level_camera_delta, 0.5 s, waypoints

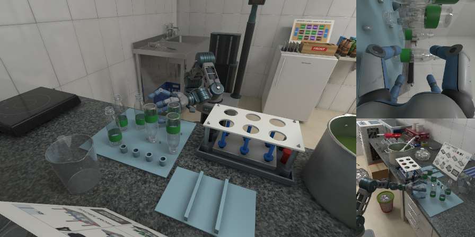R -95 396 689, -86 0 -51, -36 -71 61, 98, tips 0 -58 157, 58 0 157, 0 58 157, -58 0 157. Base. Camera 484, 1 55 84, 100 -1 0

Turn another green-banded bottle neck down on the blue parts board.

R453499475500500500499t500502500i498500500m500498500r502500500 B500500500
